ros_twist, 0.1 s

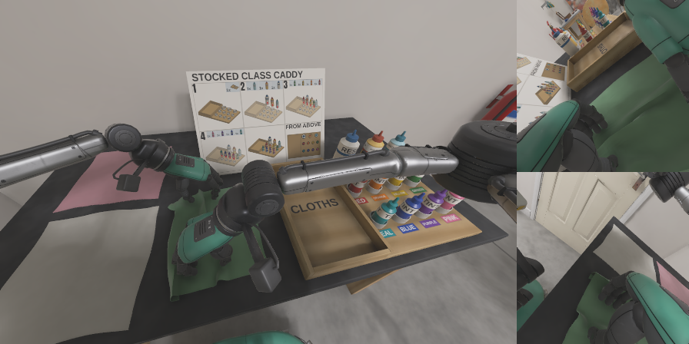R 316 56 22, 0 0 -100, -8 100 0, 43, tips 15 18 124, 21 76 125, 4 76 125, -12 77 122, -28 78 109. L 492 81 22, 1 -1 -100, -13 99 -1, 43, tips 15 -18 124, 21 -76 126, 4 -76 126, -12 -76 122, -28 -78 109. Base. Head -9 31. Camera 183 -13 399, 71 -13 -69, -15 -99 3

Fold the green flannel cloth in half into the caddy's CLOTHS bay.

right_twist: {linear: {x: 0.001, y: 0.000, z: -0.034}, angular: {x: 0.00, y: 0.00, z: 0.00}}
right_gripper: {position: 0.043}
right_thumb: {thumb_x: 0.000, thumb_y: 0.000, thumb_z: 0.000}
right_index: {index_x: 0.000, index_y: 0.000, index_z: 0.000}
right_middle: {middle_x: 0.000, middle_y: 0.000, middle_z: 0.000}
right_ring: {ring_x: 0.000, ring_y: 0.000, ring_z: 0.000}
right_little: {little_x: 0.000, little_y: 0.000, little_z: 0.000}
left_twist: {linear: {x: 0.004, y: -0.003, z: -0.021}, angular: {x: 0.00, y: 0.00, z: 0.00}}
left_gripper: {position: 0.043}
left_thumb: {thumb_x: 0.000, thumb_y: 0.000, thumb_z: 0.000}
left_index: {index_x: 0.000, index_y: 0.000, index_z: 0.000}
left_middle: {middle_x: 0.000, middle_y: 0.000, middle_z: 0.000}
left_ring: {ring_x: 0.000, ring_y: 0.000, ring_z: 0.000}
left_little: {little_x: 0.000, little_y: 0.000, little_z: 0.000}
cmd_vel: {linear: {x: 0.000, y: 0.000}, angular: {z: 0.00}}
head: {pan: 0.00, tilt: 0.00}
